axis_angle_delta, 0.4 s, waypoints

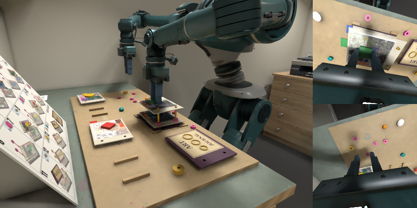R 366 -258 943, 0 -1 -100, 0 100 -1, 30. L 369 51 887, 0 0 -100, 1 100 0, 33. Base. Camera 664 649 1097, -42 -85 -32, -90 45 -1

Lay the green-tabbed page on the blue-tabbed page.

right position: 0.0 0.0 0.0; rotation: 0.59 -0.25 0.77 0.6
left position: 0.0 0.0 -0.5; rotation: 0.04 0.10 -0.99 0.5; gripper: 2.1
base: -0.1 0.0 0.0
